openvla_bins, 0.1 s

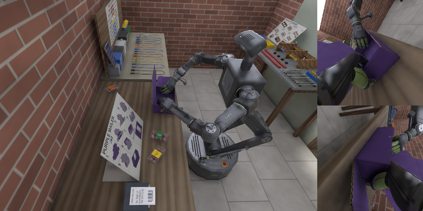R 36 -114 1417, -77 41 49, -9 69 -72, 0, tips 18 40 124, 24 51 125, 5 52 124, -12 51 122, -28 51 109. L 23 21 1242, -35 53 77, -18 77 -62, 30, tips 15 -26 123, 21 -72 125, 4 -70 125, -13 -67 122, -27 -69 109. Base. Camera 905, 4 -73 -68

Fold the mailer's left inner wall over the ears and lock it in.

128 128 128 128 128 128 0 128 128 128 128 128 128 128 128 128 128 128 128 128 128 128 127 131 131 119 118 132 34 128 125 128 128 130 128 128 130 128 128 129 128 128 129 128 128 128 128
